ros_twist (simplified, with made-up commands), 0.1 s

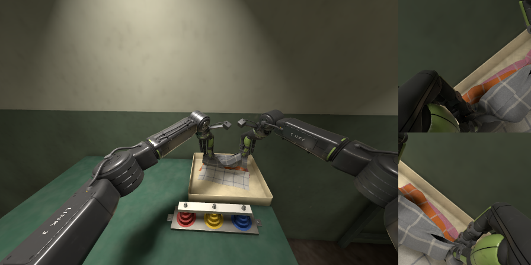R 659 -192 936, -11 11 -99, 98 14 -10, 0, tips 18 42 125, 22 54 127, 7 53 127, -12 47 122, -28 49 110. L 660 -32 930, -10 -10 -99, -98 17 8, 0, tips 17 -33 124, 21 -48 125, 5 -46 125, -12 -47 122, -27 -49 109. Base. Camera 116 2 1308, 90 4 -44, 4 -100 0

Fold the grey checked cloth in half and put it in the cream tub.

right_twist: {linear: {x: 0.006, y: 0.000, z: -0.009}, angular: {x: 0.00, y: 0.00, z: 0.00}}
right_gripper: {position: 0.000}
right_thumb: {thumb_x: 0.000, thumb_y: 0.000, thumb_z: 0.000}
right_index: {index_x: 0.000, index_y: 0.000, index_z: 0.000}
right_middle: {middle_x: 0.000, middle_y: 0.000, middle_z: 0.000}
right_ring: {ring_x: 0.000, ring_y: 0.000, ring_z: 0.000}
right_little: {little_x: 0.000, little_y: 0.000, little_z: 0.000}
left_twist: {linear: {x: 0.002, y: -0.001, z: -0.011}, angular: {x: 0.00, y: 0.00, z: 0.00}}
left_gripper: {position: 0.000}
left_thumb: {thumb_x: 0.000, thumb_y: 0.000, thumb_z: 0.000}
left_index: {index_x: 0.000, index_y: 0.000, index_z: 0.000}
left_middle: {middle_x: 0.000, middle_y: 0.000, middle_z: 0.000}
left_ring: {ring_x: 0.000, ring_y: 0.000, ring_z: 0.000}
left_little: {little_x: 0.000, little_y: 0.000, little_z: 0.000}
cmd_vel: {linear: {x: 0.000, y: 0.000}, angular: {z: 0.00}}
